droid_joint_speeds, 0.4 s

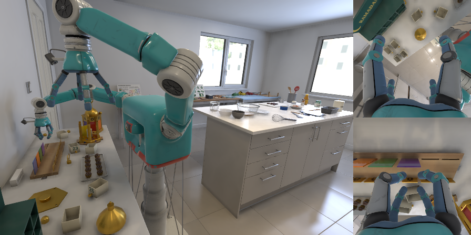R joints 85 71 -90 71 -75 79 -24, 535 -463 133, -1 0 -100, -78 -63 1, 36, tips 0 -25 123, 25 0 123, 0 25 123, -24 0 123. L joints 138 77 -95 88 -50 113 -47, 379 317 483, 0 0 -100, 0 -100 0, 126, tips 0 73 123, 73 0 123, 0 -73 123, -73 0 123. Torso joints 417. Base. Camera 433 845 577, -54 -80 -27, -83 55 4

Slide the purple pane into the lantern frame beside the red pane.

[-0.04, -0.19, 0.01, -0.24, 0.00, -0.02, -0.06, 0.72, 0.000, 0.000, 0.000, 0.000, 0.000, 0.000, 0.000, 0.000, 0.000, 0.000, 0.000, 0.000, 0.00, 0.00, 0.00, 0.00, 0.00, 0.00, 0.00, 0.00, 0.000, 0.000, 0.000, 0.000, 0.000, 0.000, 0.000, 0.000, 0.000, 0.000, 0.000, 0.000, 0.000, 0.000, 0.000, 0.000]
